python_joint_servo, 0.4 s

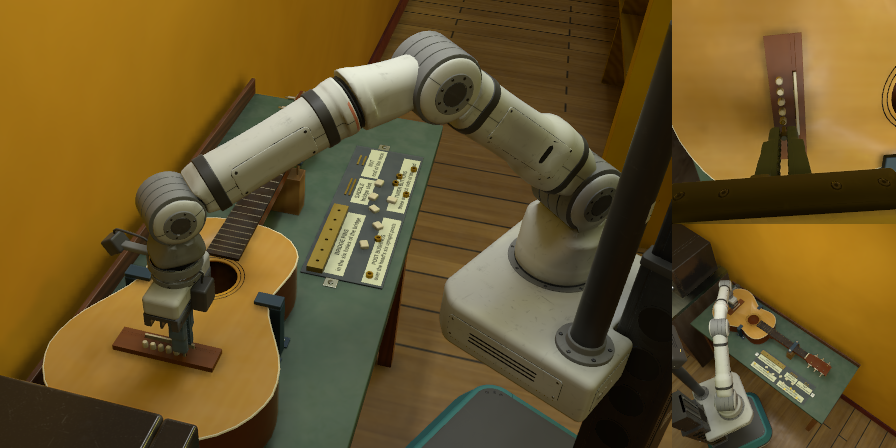R joints -69 46 67 0 68 41, 300 625 139, 0 0 -100, 47 -88 0, 7. Torso joints 429. Base. Camera -342 1083 940, 51 -61 -61, -74 -67 5
arm.servo_j([-1.204, 0.797, 1.163, -0.001, 1.179, 0.721])
arm.gripper.move(0.007)
torso.move(0.429)
base.move(0.000, 0.000, 0.000)

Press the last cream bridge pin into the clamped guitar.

arm.servo_j([-1.203, 0.805, 1.170, -0.001, 1.164, 0.719])
arm.gripper.move(0.000)
